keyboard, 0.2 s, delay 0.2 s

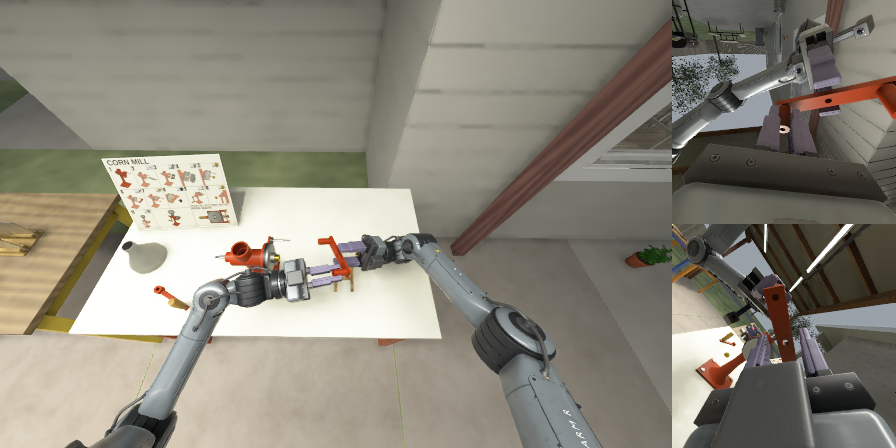R 13 563 250, -90 -36 -23, 25 -88 41, 44. L 1 535 190, 98 -1 19, -18 -16 97, 17. Base. Camera 830, 0 85 53, 100 0 0

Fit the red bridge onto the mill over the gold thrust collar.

R> x44 L> x17
